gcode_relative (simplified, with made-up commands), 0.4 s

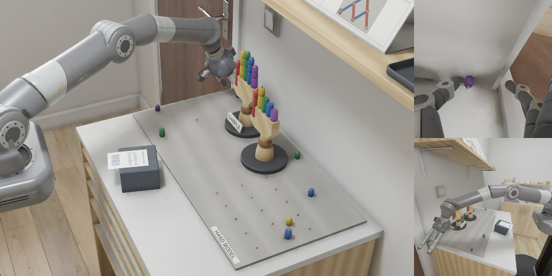R 847 383 33, 41 9 -91, -22 98 0, 91, tips 0 -58 176, 30 125 157, 0 56 178, -30 125 157. Base. Camera 100 -1262 1127, 30 75 -59, 93 -37 0

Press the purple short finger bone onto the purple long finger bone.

G91 G1 X4.1 Y-21.0 Z1.1 A-0.1 B-0.1 C0.9 S79.9
M100 (thumb) 0.0 3.6 0.0
M100 (middle) 0.0 -6.0 0.0
